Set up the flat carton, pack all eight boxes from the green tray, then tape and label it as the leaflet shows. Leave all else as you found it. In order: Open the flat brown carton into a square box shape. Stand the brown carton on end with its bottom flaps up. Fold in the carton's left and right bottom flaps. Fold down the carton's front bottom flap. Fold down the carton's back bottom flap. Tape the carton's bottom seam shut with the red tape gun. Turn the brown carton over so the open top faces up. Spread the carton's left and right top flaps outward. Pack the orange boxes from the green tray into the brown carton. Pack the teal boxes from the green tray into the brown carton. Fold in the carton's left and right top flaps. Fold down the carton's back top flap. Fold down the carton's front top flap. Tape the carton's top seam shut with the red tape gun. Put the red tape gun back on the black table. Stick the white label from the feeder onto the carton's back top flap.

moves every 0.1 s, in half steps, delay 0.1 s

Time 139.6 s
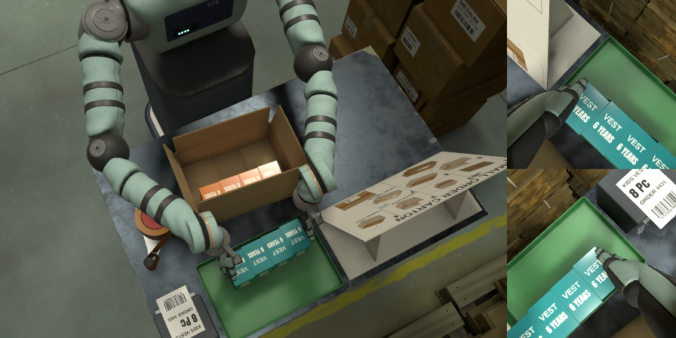C567 R502794319578556527455581461027t547587562i523623579m503631584e423756368 L523794330431556454443419487025t547413562i522380580m503371586e538749422

Ri498493508m501498502 Li501504505m500504503
Ri498492508m501497504 Li501506506
L495496506i501506507m500504504
Rm501498502 Li501505506m500504504
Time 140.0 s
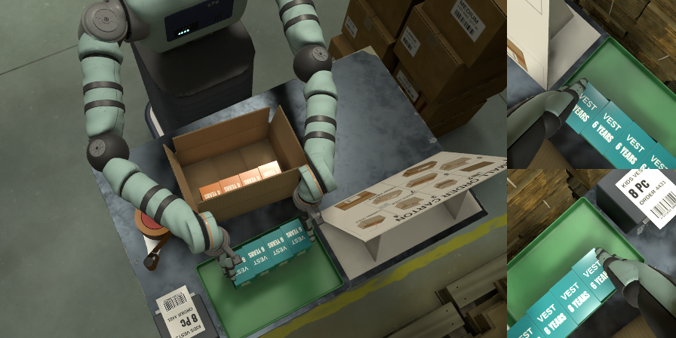C567 R502794319578557527455581462025t547587562i522621581m503629586e423756368 L523794330431556454443419486025t547413562i522379580m503371584e538749422

R504496506 L496496509m500503504
R500496504m501499501 L499496511
R497496503i499493506 L504496511m499504505
R495496502i499494506 L506496511i500506506m499505505
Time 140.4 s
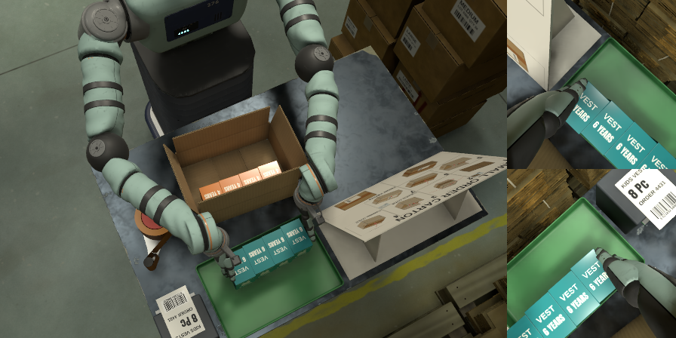C567 R501794319578556527455581462024t547587562i522619583m503628588e423756368 L524794330431556454443419487025t547413562i523379581m504371585e539749423

R493496501m501500499 L506496511i500505505
R493494501i500495505m500502497 L506496511
R495494497499496497500i501497503 L506496511497498501500i500503503m500503503
R498496495497494497500 L507496510495496497500m500502502
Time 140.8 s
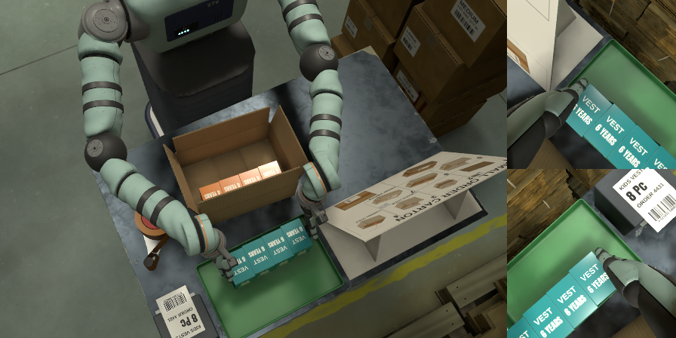C567 R499794318578555529457581461021t547587562i521615586m504626590e422756368 L525794331431556453443419487021t547413562i523383585m503375589e543751424

R507496499495494497500 L498496504495494497500i500501501m500498499
R518494504495494497500 L486496496494494499500m500496496
R519496507i501500500 L484496497i500499500
R515496511i501500500m500502497 L486496498500500500500i500499500m501498498
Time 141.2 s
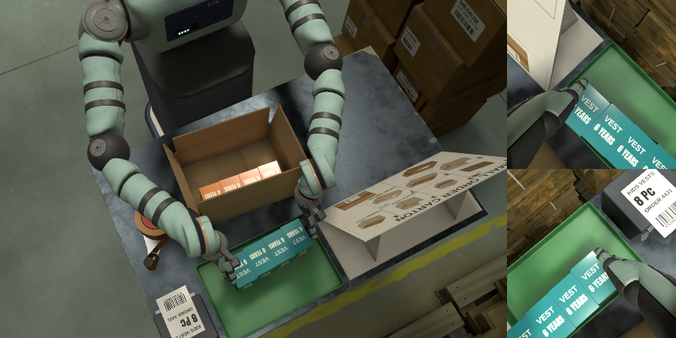C567 R502793317578555530459581457023t547587563i522618583m504627588e424756368 L524793330434555449442419488024t547413562i523380582m503371586e545751425

R508496517504504502500i501500500m499502497 L488498501504504502500i500501501m501499499
R502498519508508502500 L490498507506510505500i500503504
R500498515506506501500i501499502m499501498 L492500507504510506500i499504505m500502502
R501498512m499501498 Li499505505m500501501
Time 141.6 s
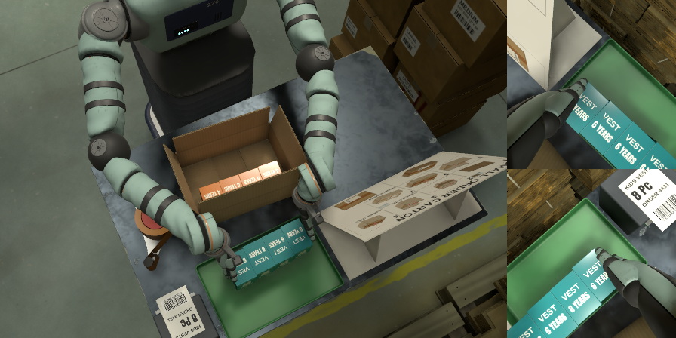C567 R502793319578556528456581461025t547587562i523621581m504629586e423756368 L523793330432557453442419486026t547413562i523378580m504370584e540750423

Rm499500499 Lm499502502
Ri500497504m499500498 L495498506i499504504
Ri500496505m498500499
Rm498500498 Lm499503503
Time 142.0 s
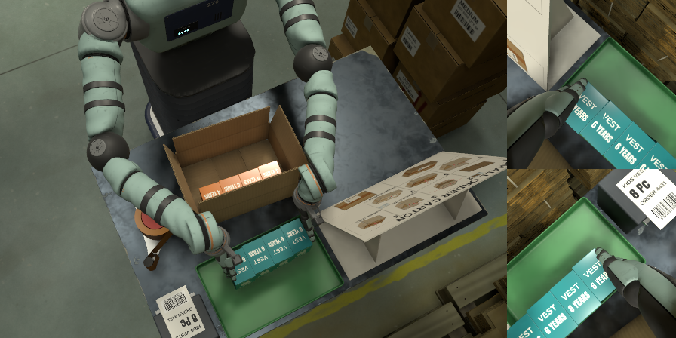C567 R502793319578556528455581461026t547587562i523621581m504629585e423756368 L523794330431556454442419487026t547413562i523378579m504370584e539749422

Ri499495505m498499499
R507498508m499500498 L493496506i499504505
R511498509i499496504m499500498 L489496504
Ri500498501m499501496 Li499505506
Ri500497503 Li499506507
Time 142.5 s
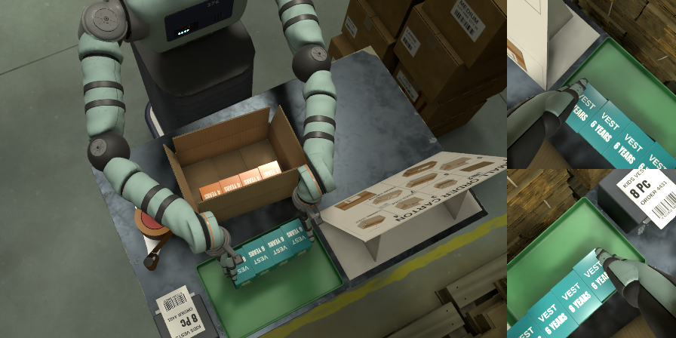C567 R502794319578557528455580461027t547587562i522622579m503631584e423755368 L522794329431557454442419487027t547413562i523377578m504369582e537749422

Rm500501496 Li499507508
Ri500494506m500501496 Li499508508m500503504
Ri500494507m501499499 Li499508508m500503505
Ri500493508m501498503 Li499508508m500504505
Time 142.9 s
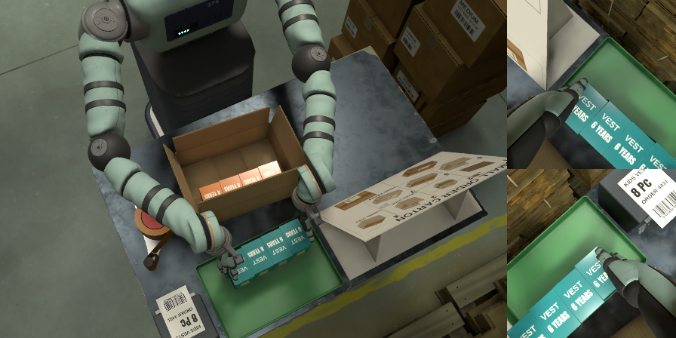C567 R503794320578556528455581461028t547587562i523624576m503632579e424756368 L522794329431556454442419487026t547413562i522378580m503370584e537749422

Ri500491510m501498505 Li500507508m500505506
R505496509i500491511m501498506 Lm500503504
R505488509i500490511 L493488506i500507508m501504505
R505476509i499490511 L492476507m501503504
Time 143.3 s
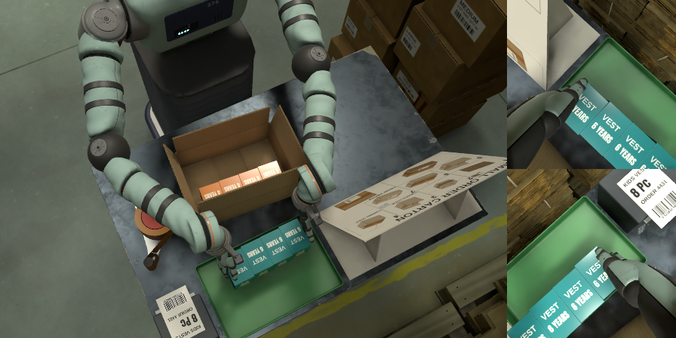C567 R502793320578557528455581461028t547587562i523624577m504632581e423756368 L523794329432557454442419487025t547413562i522379581m503370585e537749422

R507456510m500497505 L491456509m501504505
R505434513i499490511m500495506e510476498 L491432511i500507507
R503412517 L489412515
R502398521i500490512m500496505 L485398517i500507507m500504505
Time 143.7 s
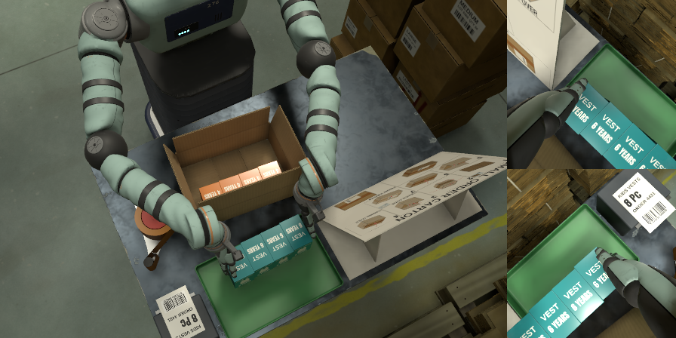C567 R502780320578557527455580461027t547587562i523622579m504631584e423749367 L522780330432557454442420486025t547413562i522379581m504370585e541742423

R499388526i500492510m500495505 L484390521
R496388529i500490511m500495506 L481388527i500508508
R493390534i499489511 L479390532e504454506
R493394543i499489511m500495506 L476394537m500505504
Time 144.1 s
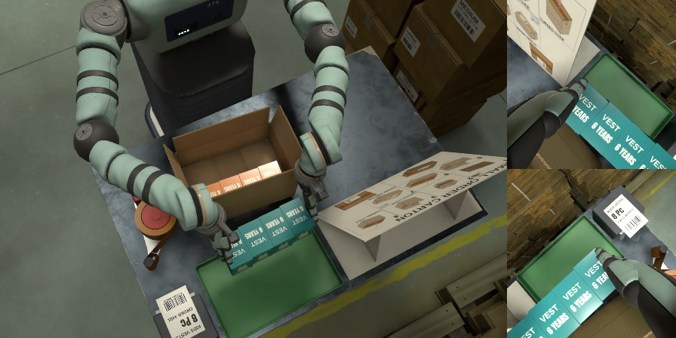C567 R499757324578557527455580461026t547587562i523622580m504629585e420736367 L520757335432557454442420486025t547413562i522379581m504370585e544730425

R489410559503502497500i499490510m500496505 L473410549498506504500i501508508
R485430575502504496500i499491509m500495505e469486501 L471430564498510504500
R481450590502504496500m500494506 L470448579497512505500
R477468604504506495500 L469466591499512506500m500506505
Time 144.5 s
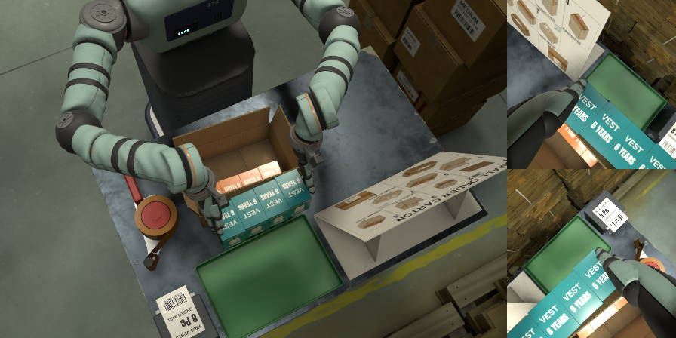C567 R495743336579557524453580463026t547587562i522621581m503629586e415730368 L516743345431557456441420488025t547413562i523379580m504371584e550725429

R473480611504506495500i500490509m501496504 L463480600500512504500i500509509
R470490614502504496500 L460490602500512504500m500505505e552522530
R469498611502502496500 L457496603m500505505e542528524
R470504609i500490510 L458504602
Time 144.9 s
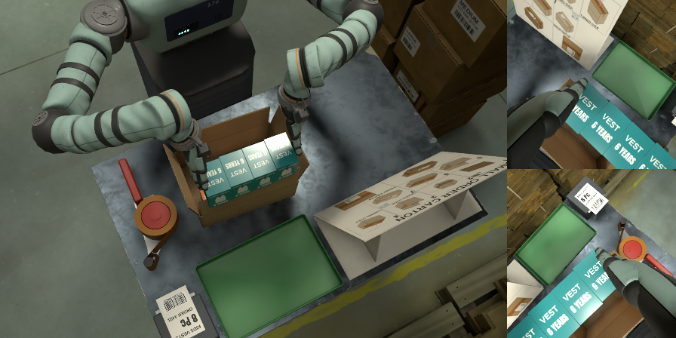C567 R488740358580557519452580465025t547587562i523621581m504629585e402731369 L509740367428557460441420492025t547413562i523379580m504371584e564725437

R474506596i499490510e479524502 L461506590i499510509m500505506
R478506576e489524499 L467506573i499510510
R487502551 L476502546m500506507
hold
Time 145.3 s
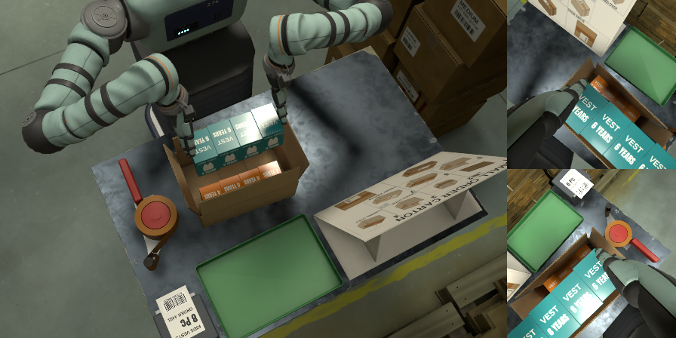C567 R481741376580556519451581466025t547587562i523621581m504629585e396735370 L503741384428557460441419492025t547413562i522379581m504371585e570729442

R505500509m500495505 L491498505
L493498501m500506507
Ri499489511 Li500510510
hold
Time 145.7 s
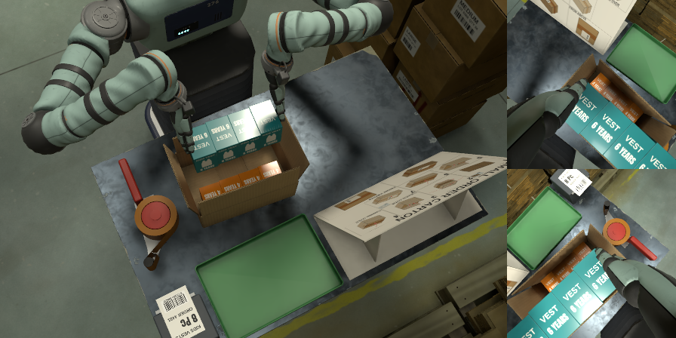C567 R481741377580557520451581466025t547587562i522621581m504629585e396735370 L503741386428557461441419491025t547413562i522379581m504371585e571729442

R505508509 L492508503m500505506
R504534515 L491534511
R502556521 L488556517
R501570522m501495506 L490570517i500511510
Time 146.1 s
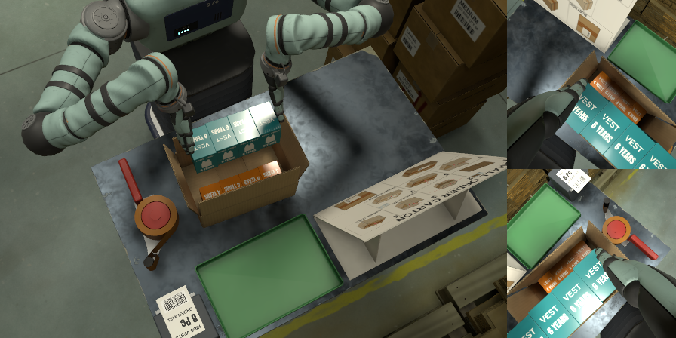C567 R480749379580557520451581466025t547587562i522621581m504629585e394739370 L502749388428557461441419491025t547413562i522379581m504371585e572734443

R503574521 L488574517m500506507
R502568519 L490568513i500511510
R503562517m500495505 L489562510m499507507
R504560515e495554506 L490560508i500511510m499509508e502556505
